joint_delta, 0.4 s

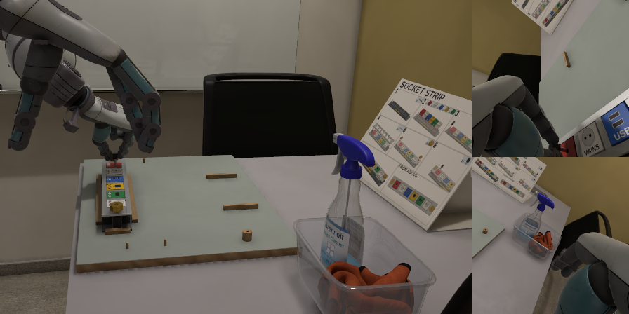R joints 109 71 -40 129 -104 98 -130, 613 -323 312, 0 0 -100, 100 0 0, 119, tips 21 -14 152, 30 130 154, 6 130 155. L joints 141 56 -114 131 43 -99 80, 664 304 92, 0 48 -88, -97 -22 -11, 2, tips 22 -40 153, 26 -67 155, 8 -56 78. Torso joints 276. Base. Camera 638 -946 487, 24 92 -31, 97 -24 5

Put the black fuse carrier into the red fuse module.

Rt500500500i500500500m500500500 L497501499499496502500498t504483495i501517493m500500500
